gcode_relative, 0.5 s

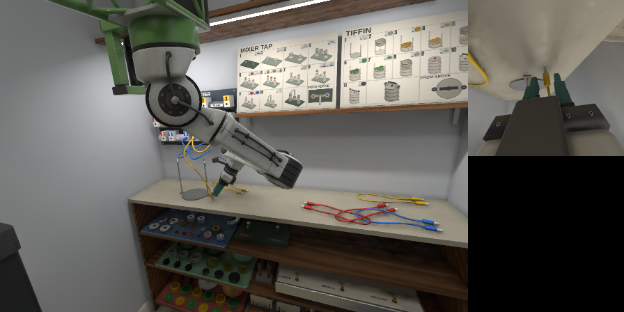R 765 137 49, -14 58 -80, -96 -26 -3, 33. Base. Camera -94 -295 476, 90 34 -26, 33 -94 -7

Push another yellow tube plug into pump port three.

G91 G1 X-3.5 Y16.9 Z-8.7 A-0.5 B-0.2 C0.1 S32.5
